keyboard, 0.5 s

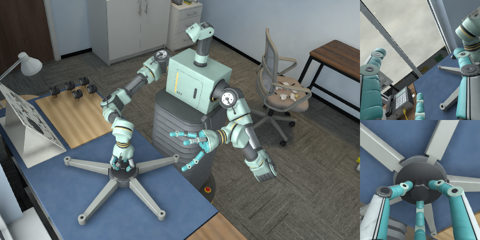R -132 1092 873, 0 100 0, -81 0 58, 38, tips 0 -26 148, 24 14 148, -24 14 148. L 105 806 748, -91 8 -40, -40 4 92, 142, tips 0 82 147, 71 -41 147, -71 -41 147. Base. Camera 1172, 8 66 75, 99 -12 0

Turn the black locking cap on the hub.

R> f12 w1 e26 x17 thumb 0 11 -5 index -15 -8 -8 middle 14 -8 -7
